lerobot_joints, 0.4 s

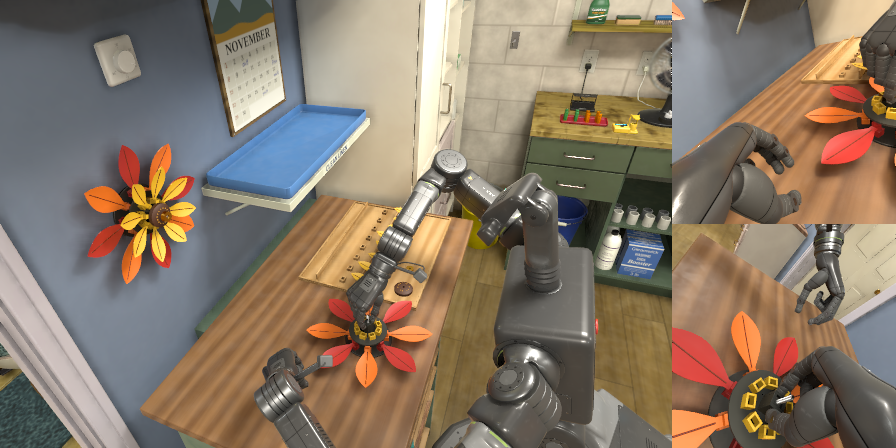R joints 126 27 -107 115 88 -41 25, 450 41 67, 7 0 -100, 39 92 2, 7, tips 19 31 124, 18 61 125, 6 45 63, -10 43 56, -22 42 51. L joints 66 63 -39 100 102 -65 -6, 533 249 63, -8 -37 -93, -78 60 -17, 26, tips 15 -26 124, 24 -68 126, 6 -67 125, -10 -40 66, -21 -39 60. Torso joints 146. Base. Camera 145 752 920, 38 -73 -57, -90 -42 -6
{"right_j1.pos": 126.1, "right_j2.pos": 26.6, "right_j3.pos": -106.7, "right_j4.pos": 114.5, "right_j5.pos": 87.6, "right_j6.pos": -41.4, "right_j7.pos": 25.2, "right_grip.pos": 8, "right_thumb_x.pos": 19.2, "right_thumb_y.pos": 30.7, "right_thumb_z.pos": 124.2, "right_index_x.pos": 18.3, "right_index_y.pos": 61.4, "right_index_z.pos": 125.5, "right_middle_x.pos": 6.1, "right_middle_y.pos": 45.0, "right_middle_z.pos": 62.8, "right_ring_x.pos": -9.7, "right_ring_y.pos": 43.4, "right_ring_z.pos": 55.5, "right_little_x.pos": -22.0, "right_little_y.pos": 41.8, "right_little_z.pos": 50.8, "left_j1.pos": 66.0, "left_j2.pos": 62.8, "left_j3.pos": -39.2, "left_j4.pos": 99.8, "left_j5.pos": 102.3, "left_j6.pos": -65.3, "left_j7.pos": -6.4, "left_grip.pos": 27, "left_thumb_x.pos": 15.0, "left_thumb_y.pos": -26.1, "left_thumb_z.pos": 124.5, "left_index_x.pos": 23.5, "left_index_y.pos": -67.5, "left_index_z.pos": 125.7, "left_middle_x.pos": 6.2, "left_middle_y.pos": -67.4, "left_middle_z.pos": 125.1, "left_ring_x.pos": -9.7, "left_ring_y.pos": -40.0, "left_ring_z.pos": 66.3, "left_little_x.pos": -21.3, "left_little_y.pos": -39.1, "left_little_z.pos": 59.7, "t1.pos": 146.4, "forward.pos": 0.0, "left.pos": 0.0, "turn_left.pos": 0.0}

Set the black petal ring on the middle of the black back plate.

{"right_j1.pos": 126.0, "right_j2.pos": 26.6, "right_j3.pos": -106.8, "right_j4.pos": 114.5, "right_j5.pos": 87.6, "right_j6.pos": -41.4, "right_j7.pos": 25.2, "right_grip.pos": 15, "right_thumb_x.pos": 19.1, "right_thumb_y.pos": 26.6, "right_thumb_z.pos": 124.3, "right_index_x.pos": 19.8, "right_index_y.pos": 66.8, "right_index_z.pos": 125.7, "right_middle_x.pos": 6.2, "right_middle_y.pos": 45.0, "right_middle_z.pos": 62.7, "right_ring_x.pos": -9.9, "right_ring_y.pos": 42.8, "right_ring_z.pos": 55.8, "right_little_x.pos": -21.4, "right_little_y.pos": 41.2, "right_little_z.pos": 50.9, "left_j1.pos": 66.0, "left_j2.pos": 62.8, "left_j3.pos": -39.2, "left_j4.pos": 99.8, "left_j5.pos": 102.3, "left_j6.pos": -65.3, "left_j7.pos": -6.4, "left_grip.pos": 28, "left_thumb_x.pos": 15.2, "left_thumb_y.pos": -26.5, "left_thumb_z.pos": 124.1, "left_index_x.pos": 23.6, "left_index_y.pos": -67.6, "left_index_z.pos": 126.0, "left_middle_x.pos": 6.2, "left_middle_y.pos": -67.5, "left_middle_z.pos": 125.1, "left_ring_x.pos": -9.7, "left_ring_y.pos": -40.0, "left_ring_z.pos": 66.6, "left_little_x.pos": -21.0, "left_little_y.pos": -39.3, "left_little_z.pos": 59.8, "t1.pos": 146.4, "forward.pos": 0.2, "left.pos": 0.0, "turn_left.pos": 0.0}
